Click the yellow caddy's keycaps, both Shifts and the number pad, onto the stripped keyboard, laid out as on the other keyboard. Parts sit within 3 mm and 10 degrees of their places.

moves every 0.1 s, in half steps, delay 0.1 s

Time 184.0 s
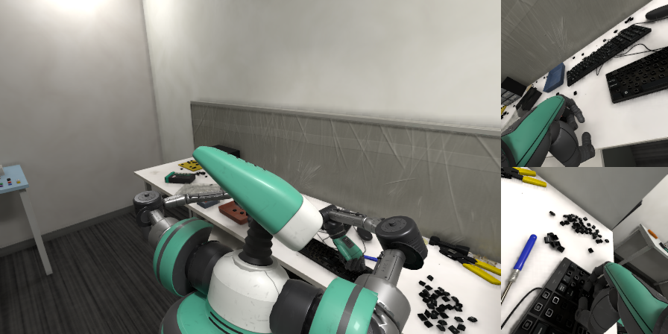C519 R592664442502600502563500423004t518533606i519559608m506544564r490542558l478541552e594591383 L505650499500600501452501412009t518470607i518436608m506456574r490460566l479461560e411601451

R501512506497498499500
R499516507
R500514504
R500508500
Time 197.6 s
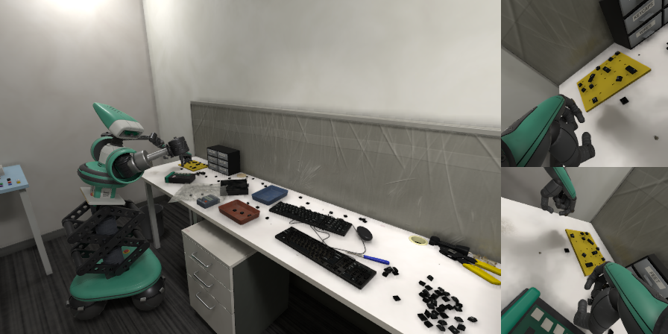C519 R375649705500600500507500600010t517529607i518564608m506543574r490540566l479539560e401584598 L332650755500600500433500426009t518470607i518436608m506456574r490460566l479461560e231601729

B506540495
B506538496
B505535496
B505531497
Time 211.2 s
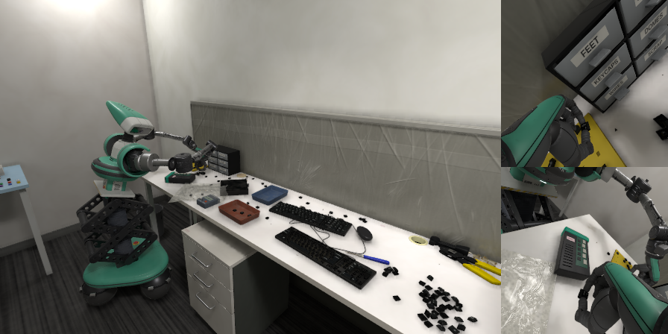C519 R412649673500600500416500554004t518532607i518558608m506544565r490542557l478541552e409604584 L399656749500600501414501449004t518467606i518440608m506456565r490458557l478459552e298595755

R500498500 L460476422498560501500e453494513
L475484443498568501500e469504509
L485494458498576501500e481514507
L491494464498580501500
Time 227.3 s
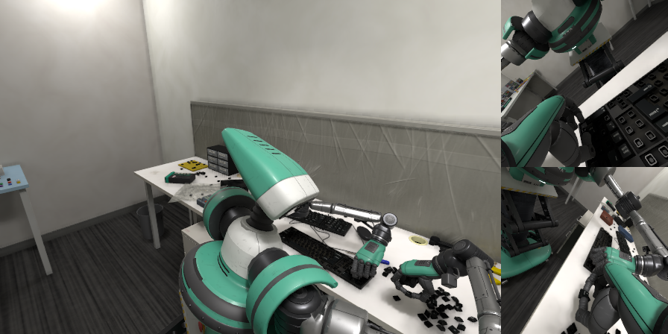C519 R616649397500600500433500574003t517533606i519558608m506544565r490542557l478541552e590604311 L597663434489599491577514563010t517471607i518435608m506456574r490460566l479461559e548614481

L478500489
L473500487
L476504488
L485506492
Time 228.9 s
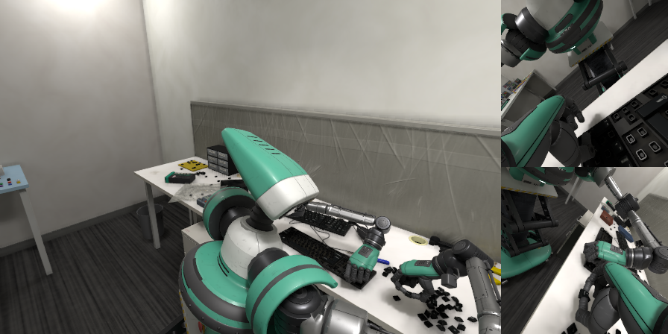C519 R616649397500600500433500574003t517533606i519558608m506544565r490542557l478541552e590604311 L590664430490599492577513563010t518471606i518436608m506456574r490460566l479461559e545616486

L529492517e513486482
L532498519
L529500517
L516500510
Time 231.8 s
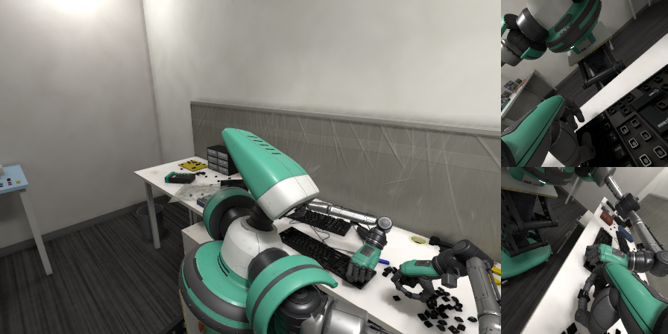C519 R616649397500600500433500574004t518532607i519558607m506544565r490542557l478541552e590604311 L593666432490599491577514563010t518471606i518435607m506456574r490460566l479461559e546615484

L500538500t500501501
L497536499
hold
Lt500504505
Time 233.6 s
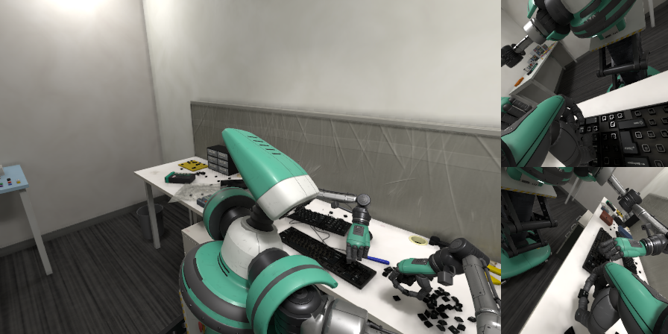C519 R615649399500600500433500574003t518533606i519558608m506544565r490542557l478541552e591604313 L592655445496600495543507590013t518473608i518435607m506456574r490460566l479461559e531609504

R444516596 L494484580505424497500e408484554
R439526605500504500500 L493488582503424501500
R437534606 L494488581503424501500
R439542601e519510573 L494492580500426500500
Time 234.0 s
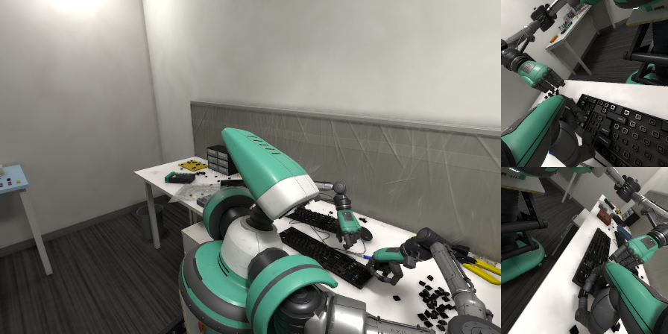C519 R604652418500600500435500576003t518533606i519558608m506544565r490542557l478541552e595604323 L591651465500600500482500598010t518470606i518435607m506456574r490460566l479461559e512606516

R444546594500502496500e515506573 L494494577500428500500
R453544580498504492500e510504569 L494496573500432500500
R466536556497504490500e504500552 L498494553500448500500
R479524533498502492500 L497496533500468500500
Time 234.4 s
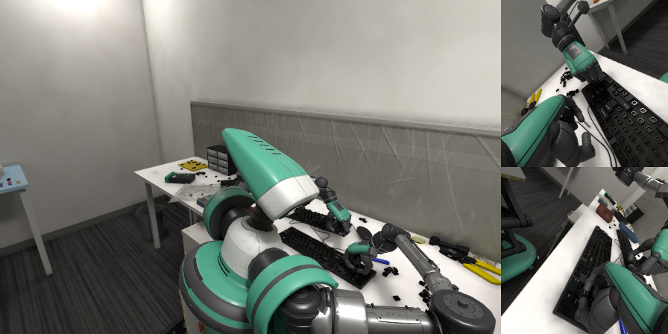C519 R592662438503600498436503577003t518533606i519558608m506544565r490542557l478541552e599606339 L590649481500600500435500576010t518470606i518435607m506456574r490460566l479461559e495605521

R492512515 L498498514500486500500
R497506504501500497500
hold
L500500500502500499500
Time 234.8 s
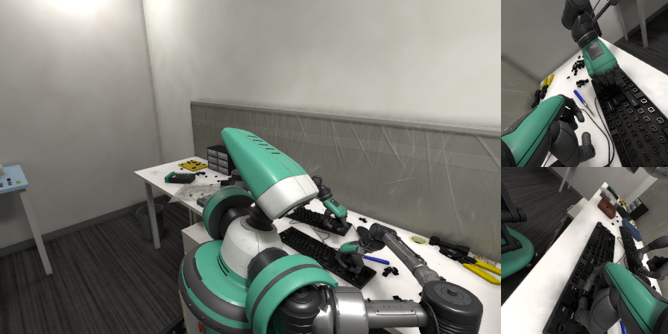C519 R590665442506600497437506577003t518533606i519558608m506544565r490542557l478541552e599606344 L589649486500600499424500565010t518470606i518435607m506456574r490460566l479461559e491604521

hold
R499500498
R499502498501500502500
R499504498505498504500
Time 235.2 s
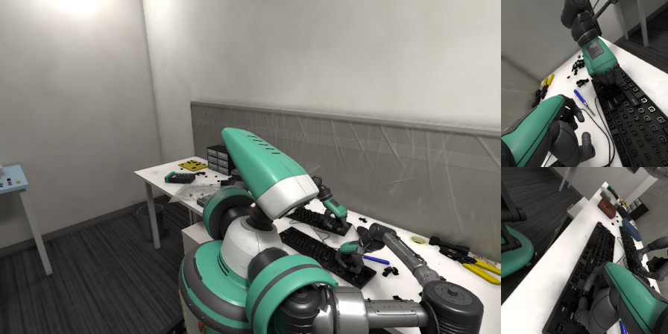C519 R590665442507600497437507577003t518533606i519558608m506544565r490542557l478541552e599605344 L589649486500600500424500565010t518470606i518435607m506456574r490460566l479461559e491604521

R497508499506498508500
R497510499
R497510499
R500506500
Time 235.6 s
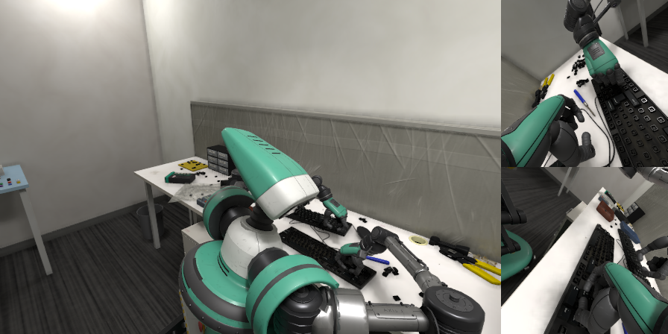C519 R589667442503600500436502577003t518533606i519558608m506544565r490542557l478541552e599608343 L589649486500600500424500565010t518470606i518435607m506456574r490460566l479461559e491604521

hold
hold
hold
R497496499
R497494499
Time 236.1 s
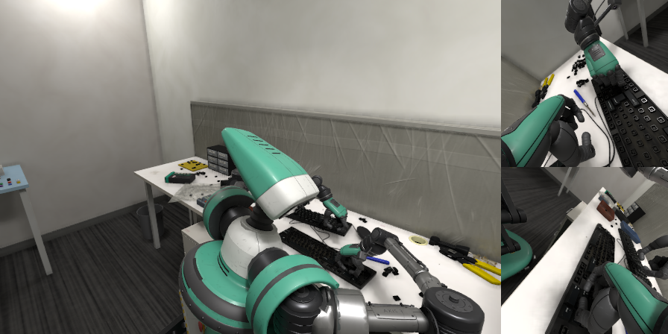C519 R589667442503600500436502577003t518533606i519558608m506544565r490542557l478541552e599608343 L589649486500600500424500565010t518470606i518435607m506456574r490460566l479461559e491604521

R498496501
R500502500
R500504500
hold
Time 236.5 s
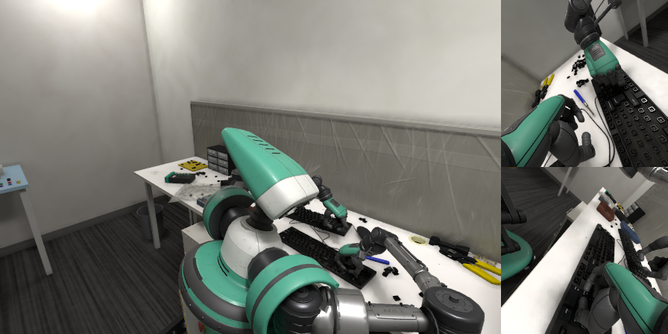C519 R589667442503600500436502577003t518533606i519558608m506544565r490542557l478541552e599608343 L589649486500600500424500565010t518470606i518435607m506456574r490460566l479461559e491604521

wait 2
Rt499501500i500498499
Rt499500500i500499500
Rt500499500i500501500
Rt501498500i500501500
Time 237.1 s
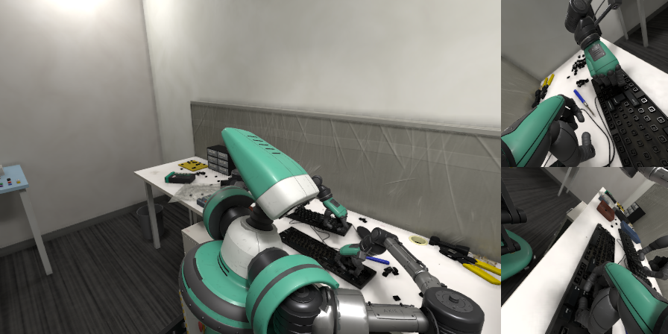C519 R589667442503600500436502577004t517533607i518559608m506544565r490542557l478541552e599609343 L589649486500600500424500565010t518470606i518435607m506456574r490460566l479461559e491604521

Rt501497500i500502499
Rt500496501i500503500
Rt500497500i500503500
Rt500499499i500503500m500499503r500500502l500500502
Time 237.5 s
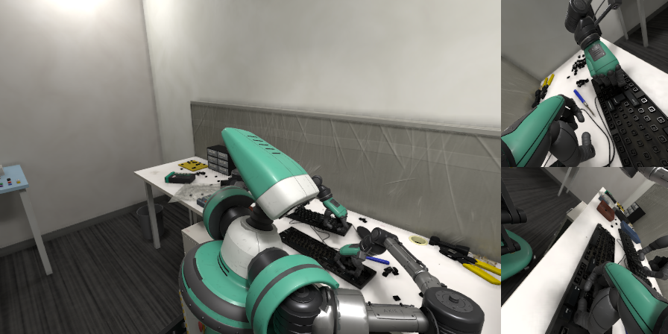C519 R589667442503600500436502577007t518530607i518560608m506544565r490542557l478541552e599609343 L589649486500600500424500565010t518470606i518435607m506456574r490460566l479461559e491604521

hold
hold
Rr500499501l500499501
hold
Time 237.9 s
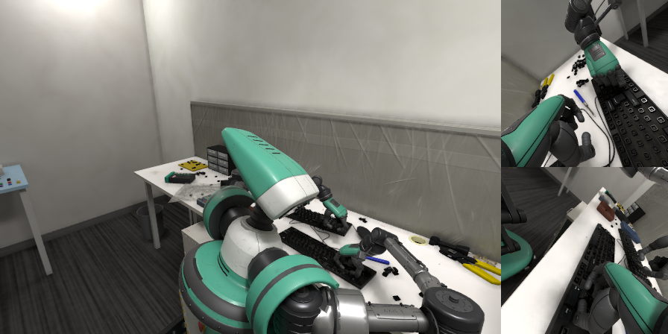C519 R589667442503600500436502577010t518529606i518564608m506543567r490541560l478540554e599608343 L589649486500600500424500565010t518470606i518435607m506456574r490460566l479461559e491604521

hold
R500486500
R498476501503500501500
R494478510509500509500i499500500m500500502r500500502l501500502
R490488516515500517500t499501500m500500504r500500503
R492500515515500517500m500500505r500500503
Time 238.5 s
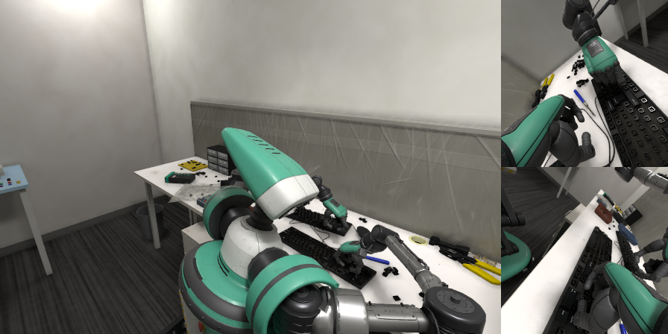C519 R588664443501600503436498577010t518529606i518564608m506543568r490541560l478540555e599609342 L589649486500600500424500565010t518470606i518435607m506456574r490460566l479461559e491604521

R494508510511500512500i500501500m500500504r500500503l500500502
R494508505e500508500
R491508500m500500502r500500502l500500502e502500499
R489504497r500500502e500498496
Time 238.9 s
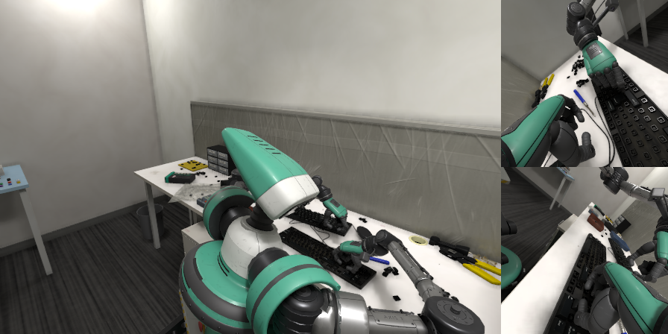C519 R586665446491599511437486576009t517530606i518565608m506543573r490541563l478540557e598613341 L589649486500600500424500565010t518470606i518435607m506456574r490460566l479461559e491604521

R490502494e499500494
R490500494r500499501l500500501e499498494
R490502494 L499500498
R493496495
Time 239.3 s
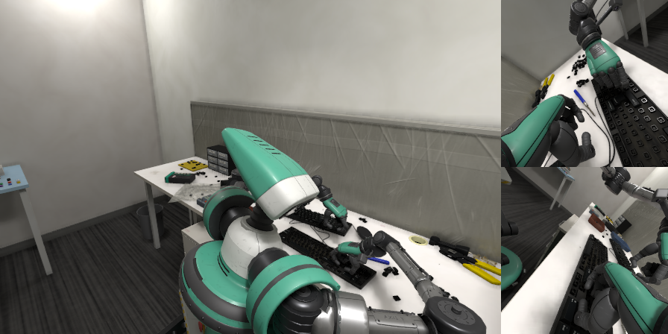C519 R584665445492599511437486576009t517530606i518565608m506543574r490541566l478540559e598613340 L589649486500600500424500565010t518470606i518435607m506456574r490460566l479461559e491605521

R495490496l501499501
R508488494
R523490493
R534496492
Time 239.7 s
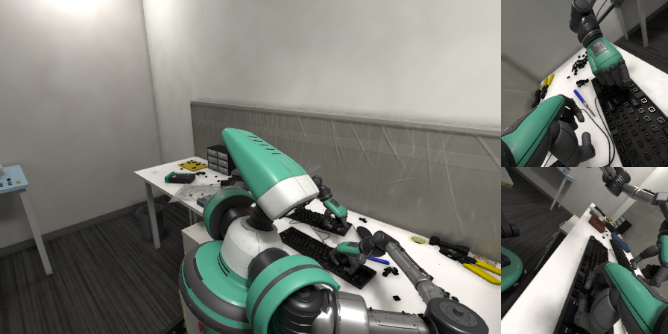C519 R584664444492599511437486576009t517530606i518565608m506543574r490540566l479539560e598612339 L589649486500600500424500565010t518470606i518435607m506456574r490460566l479461559e491605521

R532500493
R518500495
hold
hold
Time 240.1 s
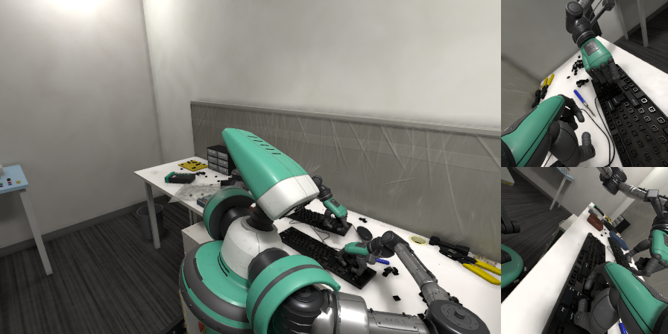C519 R590664443491599511437486576009t517530606i518565608m506543574r490540566l479539560e598613339 L589649486500600500424500565010t518470606i518435607m506456574r490460566l479461559e491605521

hold
hold
R488502508
R477504516
R477508516
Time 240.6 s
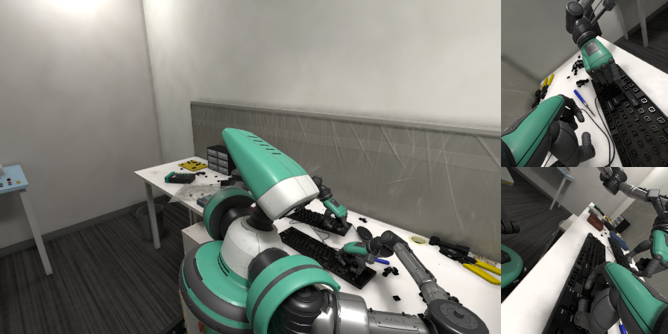C519 R588664444491599511437486576009t517530606i518565608m506543574r490540566l479539560e598613339 L589649486500600500424500565010t518470606i518435607m506456574r490460566l479461559e491605521

R487510509
R495518503e500502504
R498522501e499506503
R502530499t500499501e498512501
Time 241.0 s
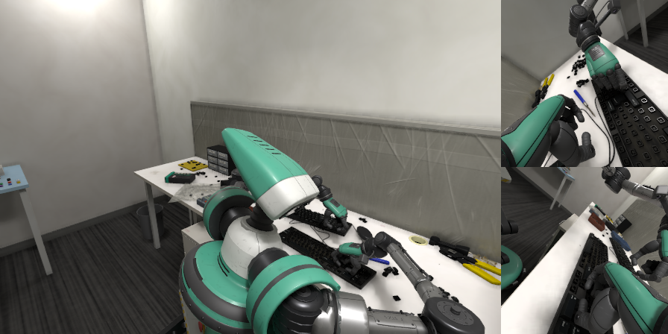C519 R586667445491599511437486576009t517530605i518565608m506543574r490540566l479539560e598614341 L589649486500600500424500565010t518470606i518435607m506456574r490460566l479461559e491605521

R501540497e498518501
R499538498e498516501
R500536500499498503500t501496505e499516503
Rt501495506
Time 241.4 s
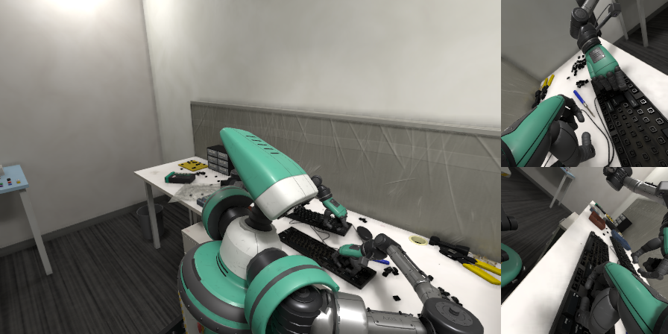C519 R586668445493599511437487577006t517533602i518565608m506543574r490540566l479539560e598614341 L589648485501600500424500565010t518470606i518435607m506456574r490460566l479461559e491604521

Rt501494507
R497532499t500493507
R497520499t500492508
R497504499t500492509
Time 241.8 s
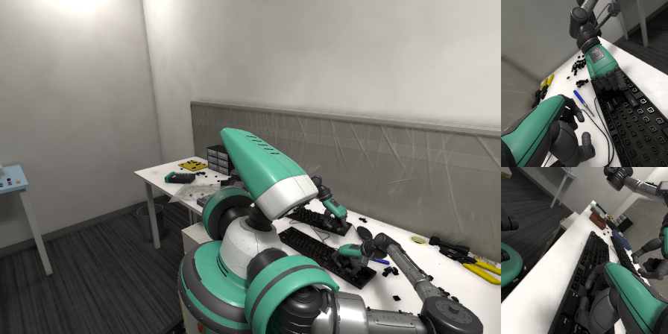C519 R586668445493599510437488576007t517532602i518565608m506543574r490540566l479539560e598614342 L589649485501600500424500565010t518470606i518435607m506456574r490460566l479461559e491605521

R501474497t500491508
R506448495502506504500t500491508
R515444490498534501500e498458465
R523458484493560499500t500502498e495442451
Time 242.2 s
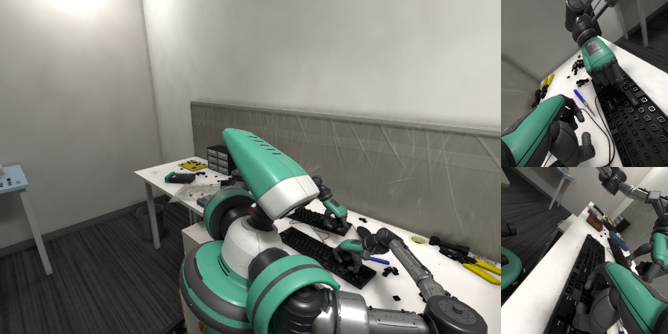C519 R587661445492599510440487579015t517524611i518565608m506543574r490540566l479539560e598612340 L589649486500600500424500565010t518470606i518435607m506456574r490460566l479461559e491605521

R528470479491574500500t500505495e491436448
R532476479491576500500t500506495e489436456
R533478481491576500500
R532480479491578500500
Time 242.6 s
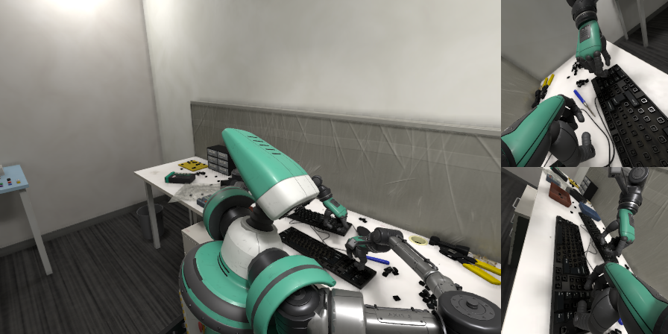C519 R594655440498600506488494599011t517528607i518565608m506543574r490540566l479539560e597599331 L589649486500600500424500565010t518470606i518435607m506456574r490460566l479461559e491605521

R532482479491578500500
R532482479493578499500
R535486480496578500500e494466510
R536490479498578501500
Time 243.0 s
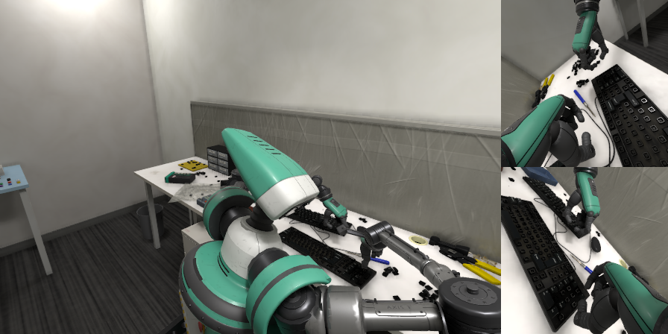C519 R600652436500600501536499593010t517529607i518565608m506543574r490540566l479539560e595589328 L589649486500600500424500565010t518470606i518435607m506456574r490460566l479461559e491605521

R534492478498578501500
R534492478498578501500
R534494478498578501500e502482535
R532496479500576500500e501484542
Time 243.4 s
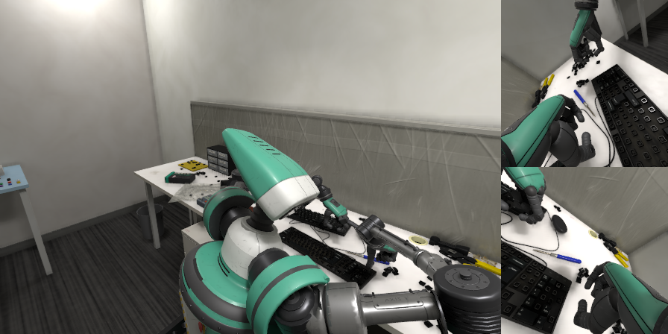C519 R607650432500600500581500559010t517529607i518565608m506543574r490540566l479539560e594585332 L589649486500600500424500565010t518470606i518435607m506456574r490460566l479461559e491605521

R525496483500560500500e499484534
R516498487498542501500
R510498493498522501500
hold
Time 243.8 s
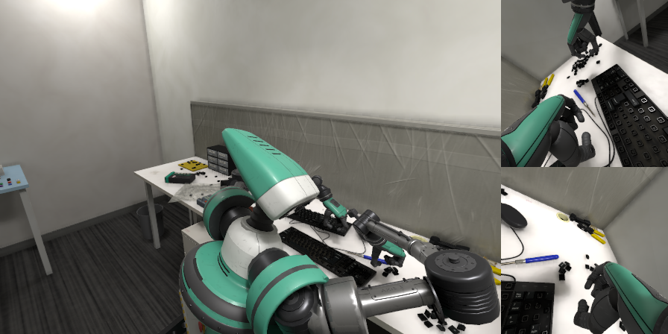C519 R613649428500600501598499519010t517529607i518565608m506543574r490540566l479539560e594582338 L589649486500600500424500565010t518470606i518435607m506456574r490460566l479461559e491605521

hold
hold
B499501500
B497505501
B493510501
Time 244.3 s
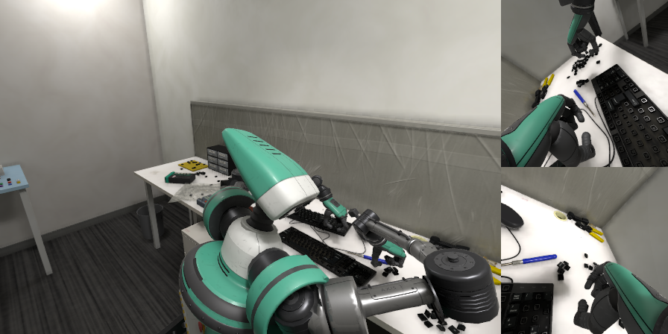C519 R613649428500600500599500516010t517529607i518565608m506543574r490540566l479539560e594582339 L589649486500600500424500565010t518470606i518435607m506456574r490460566l479461559e491605521

B490516501
B486521502
B483526503
B480530503
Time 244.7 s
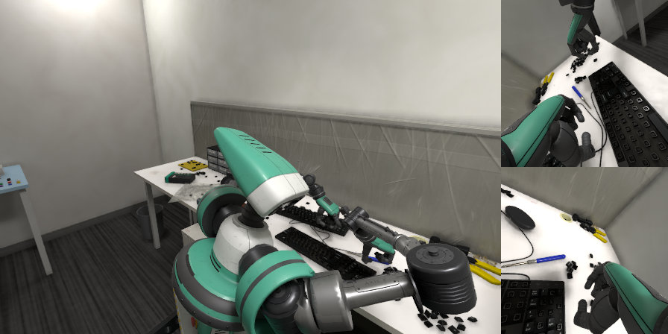C519 R606649433500600500599500517010t517529607i518565608m506543574r490540566l479539560e588582344 L581649491500600500424500565010t518470606i518435607m506456574r490460566l479461559e485605525

B478535503
B475538504
B473542505
B471544505
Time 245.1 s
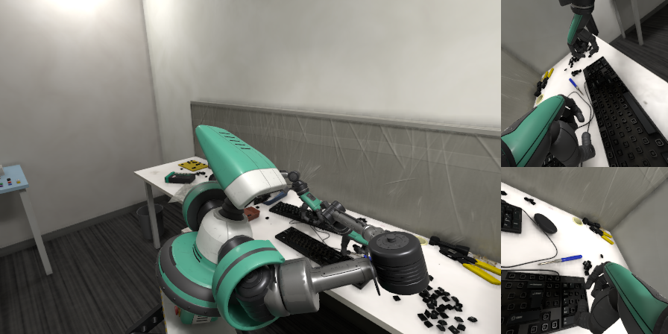C519 R591649445500600500598500518010t517529607i518565608m506543574r490540566l479539560e575582354 L565649502500600500423500564010t518470606i518435607m506456574r490460566l479461559e469605535

B469547505
B468548505
B468550505
B467550505
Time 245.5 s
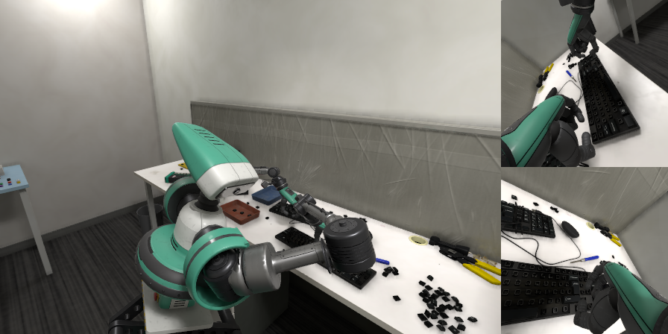C519 R570649460500600500598500519010t517529607i518565608m506543574r490540566l479539560e556582369 L544649517500600500422500563010t518470606i518435607m506456574r490460566l479461559e447605548

B467551505
B467550505
B468548505
B470546505
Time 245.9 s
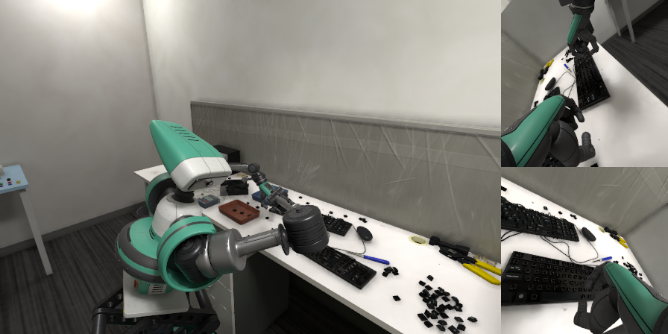C519 R547649475500600500598500521010t517529607i518565608m506543574r490540566l479539560e535582384 L520649532500600500421500561010t518470606i518435607m506456574r490460566l479461559e424605562

B472544505
B473542504
B475538504
B478534503
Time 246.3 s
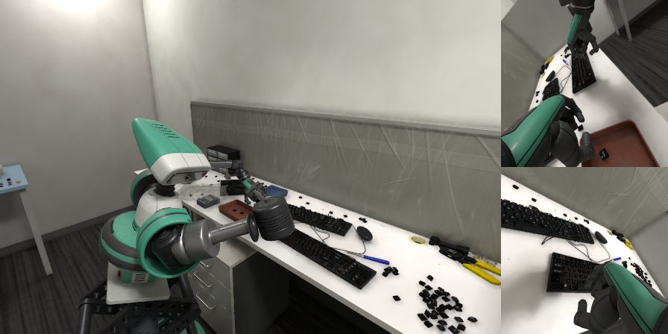C519 R528649489500600500598500522010t517529607i518565608m506543574r490540566l479539560e516582397 L501649545500600500420500560010t518470606i518435607m506456574r490460566l479461559e403605573

B481529503
B483525503
B487520503
B490515502
